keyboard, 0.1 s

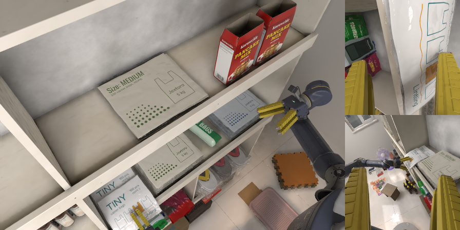R 384 915 598, -87 28 -41, -26 44 86, 110. L -146 1350 321, -52 53 67, -33 -85 42, 110. Camera 1352, 1 82 57, 100 -1 0

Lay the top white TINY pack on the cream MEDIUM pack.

L> a2 r10 w3 i3 j3 x40
